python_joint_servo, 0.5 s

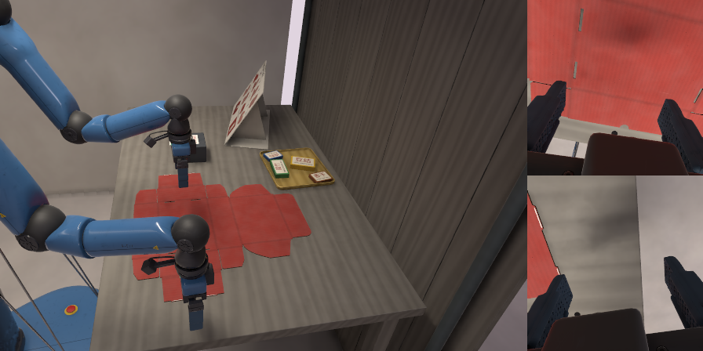R joints 23 18 87 0 -105 -23, 506 -396 93, 0 0 -100, 0 -100 0, 94. L joints -21 23 91 0 -115 21, 530 45 161, 0 0 -100, 0 -100 0, 94. Torso joints 722. Base. Camera 448 -967 843, 27 79 -56, 96 -28 8
right.servo_j([0.399, 0.310, 1.517, 0.000, -1.828, -0.399])
right.gripper.move(0.094)
left.servo_j([-0.362, 0.404, 1.595, 0.000, -1.998, 0.362])
left.gripper.move(0.094)
torso.move(0.722)
base.move(0.000, 0.000, 0.000)

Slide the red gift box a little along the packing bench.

right.servo_j([0.396, 0.304, 1.533, -0.002, -1.834, -0.396])
left.servo_j([-0.358, 0.397, 1.607, 0.002, -2.002, 0.359])
base.move(0.044, -0.048, -0.030)
